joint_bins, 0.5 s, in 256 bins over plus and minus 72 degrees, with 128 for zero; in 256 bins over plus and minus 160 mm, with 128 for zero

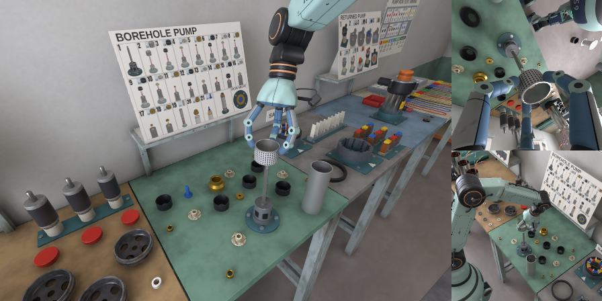R joints 14 13 103 18 73 -142, 390 -27 1058, -19 32 -93, -47 80 37, 52, tips 0 -23 147, 35 19 147, -35 20 147. Torso joints 269. Base. Camera 75 308 1336, 70 -46 -55, -57 -82 -3

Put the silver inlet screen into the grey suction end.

130 130 126 128 128 126 67 128 128 128 128 128 128 128 128 128 128 128 128 128
